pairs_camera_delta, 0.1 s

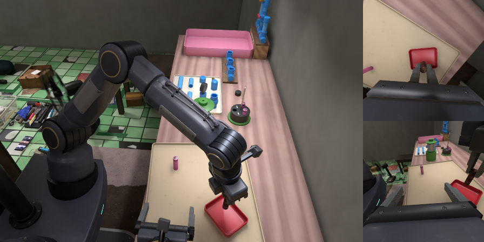R -34 238 689, 9 -36 93, 99 7 -7, 110. L 129 209 716, 15 67 73, 42 62 -66, 16. Base. Camera 1587, 0 -73 -68

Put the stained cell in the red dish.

R: position x=+0 y=+0 z=+0 | L: position x=+0 y=+6 z=+6 rotation rx=+0.1 ry=+0.0 rz=+0.0 grip=-9 | base forward=+0 left=+0 turn_left=+0.0
